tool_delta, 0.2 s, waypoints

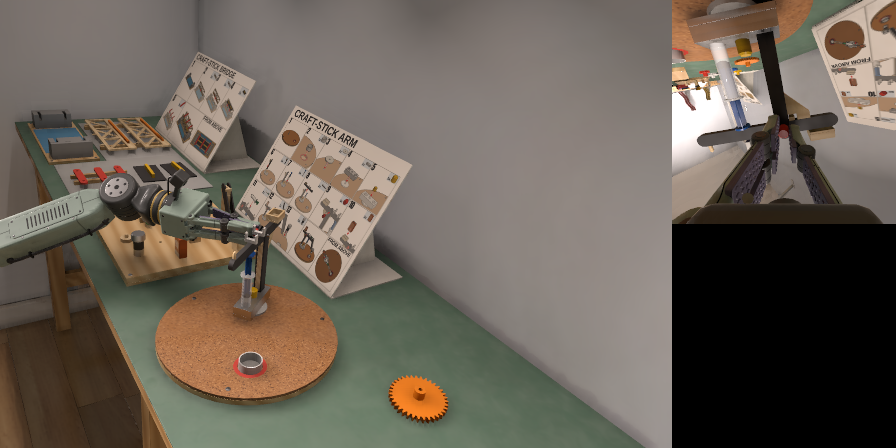R -98 427 812, 96 1 -28, 27 -18 94, 12. Base. Camera 560, 6 44 90, 99 -13 0

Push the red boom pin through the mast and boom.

R500500500500500500495 B500500500
